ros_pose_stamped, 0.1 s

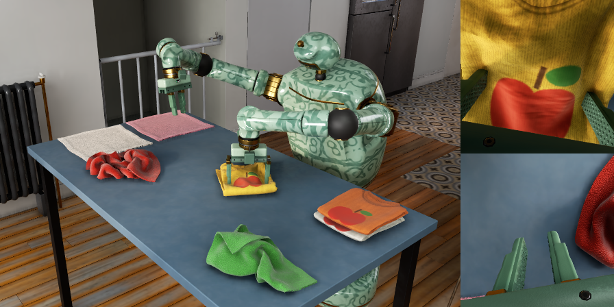R 589 -287 979, -1 19 -98, 100 3 0, 25. L 551 42 821, 1 -1 -100, -79 62 -1, 110. Base. Camera 1545 1132 1553, -59 -70 -40, -77 64 0
right_pose: {position: {x: 0.5887, y: -0.2874, z: 0.9792}, orientation: {x: -0.693, y: -0.715, z: -0.065, w: 0.070}}
right_gripper: {position: 0.0252}
left_pose: {position: {x: 0.5515, y: 0.0415, z: 0.8209}, orientation: {x: -0.436, y: 0.900, z: -0.006, w: 0.001}}
left_gripper: {position: 0.1098}
base: {forward: 0.0000, left: 0.0000, turn_left: 0.000}

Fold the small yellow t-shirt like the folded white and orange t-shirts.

right_pose: {position: {x: 0.5889, y: -0.2874, z: 0.9791}, orientation: {x: -0.693, y: -0.715, z: -0.065, w: 0.070}}
left_pose: {position: {x: 0.5441, y: 0.0457, z: 0.8193}, orientation: {x: -0.364, y: 0.931, z: -0.005, w: 0.000}}
left_gripper: {position: 0.1100}
base: {forward: 0.0000, left: -0.0001, turn_left: 0.001}
